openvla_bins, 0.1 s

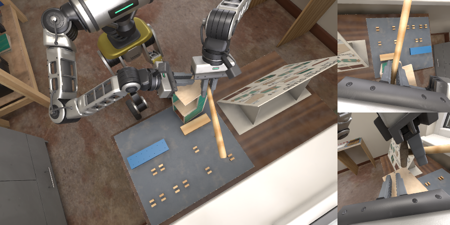R 72 -116 600, 90 -10 43, 26 90 -35, 12. L 123 -64 557, 1 67 74, -99 11 -9, 12. Base. Camera 806, -6 -34 -94

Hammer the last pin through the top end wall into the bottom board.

128 128 128 128 128 128 29 129 131 135 128 128 128 0 128 128 128
